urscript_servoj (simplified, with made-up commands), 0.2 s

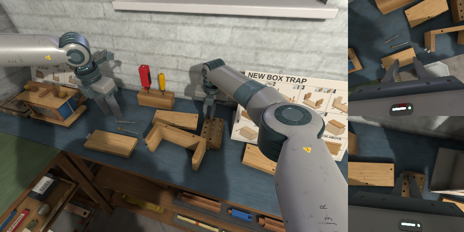R joints 88 -1 -101 38 93 -76 39, 818 -22 56, 12 0 -99, 0 -100 0, 19. L joints 121 51 -121 108 -79 73 -139, 603 318 195, 12 -2 -99, -18 -98 0, 50. Torso joints 711. Base. Camera 226 -61 636, 67 24 -70, 30 -95 -4
right: servoj([1.5421, -0.0095, -1.7568, 0.6586, 1.6193, -1.3344, 0.6820])
right: rq_move(218)
left: servoj([2.1133, 0.8954, -2.1157, 1.8871, -1.3736, 1.2743, -2.4311])
left: rq_move(156)
set_torso([0.711])
set_base([0.000, 0.000, 0.0000])

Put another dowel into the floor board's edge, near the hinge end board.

right: servoj([1.5416, -0.0102, -1.7566, 0.6552, 1.6198, -1.3362, 0.6790])
right: rq_move(255)
set_base([0.000, 0.000, 0.0003])
